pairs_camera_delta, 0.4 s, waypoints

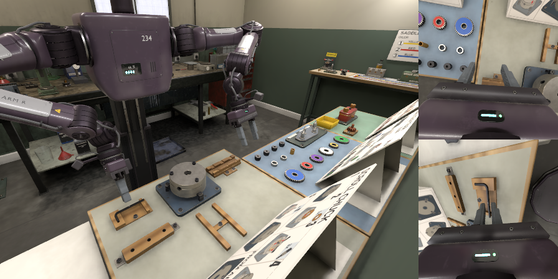R -260 180 625, 31 95 9, -56 10 82, 13. L 153 0 755, 31 94 14, -73 33 -60, 60. Base. Camera 1375, 1 -87 -49

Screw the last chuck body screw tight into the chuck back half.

R: position x=+7 y=+24 z=+3 | base forward=+0 left=+0 turn_left=+0.0
